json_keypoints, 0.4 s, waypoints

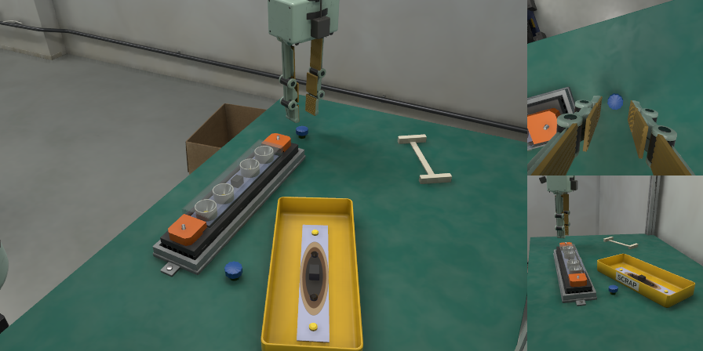R 636 -492 77, -1 1 -100, 91 -41 -1, 43. Camera -242 -914 578, 70 42 -57, 49 -87 -4
{"arm": {"points": [637.4, -492.2, 197.2, 607.9, -478.6, 77.6, 664.8, -504.5, 76.9]}}

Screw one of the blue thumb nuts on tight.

{"arm": {"points": [637.4, -490.4, 156.7, 608.7, -477.2, 36.8, 665.5, -503.3, 36.6]}}
